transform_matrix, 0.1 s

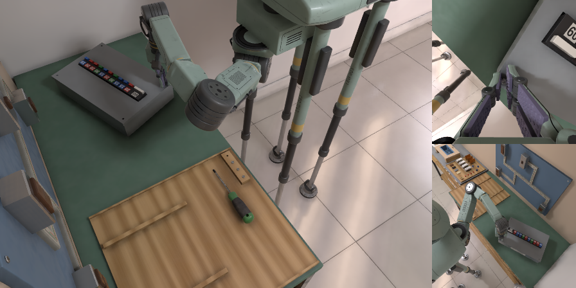R 459 -169 95, 0 0 -100, 77 -64 0, 7. Base. Camera 792 680 923, -32 -51 -80, -84 54 -1
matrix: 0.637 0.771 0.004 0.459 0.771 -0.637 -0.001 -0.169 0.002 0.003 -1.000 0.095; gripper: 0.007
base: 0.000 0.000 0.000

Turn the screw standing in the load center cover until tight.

matrix: 0.650 0.760 0.004 0.459 0.760 -0.650 -0.001 -0.169 0.002 0.003 -1.000 0.095; gripper: 0.000
